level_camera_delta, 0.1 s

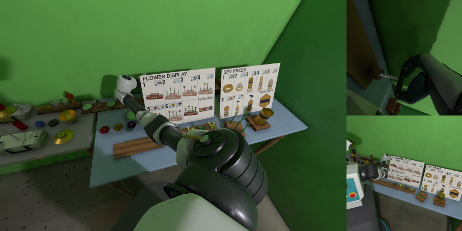R -100 514 665, 80 56 22, -27 1 96, 45, tips 14 17 124, 25 84 126, 6 70 124, -10 40 61, -21 40 55. Base. Head -56 47. Camera 622, 4 77 64, 100 -5 0

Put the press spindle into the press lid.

R500476500500500500485t503518497i498482497m500500500r500500498l500500498 B500500500
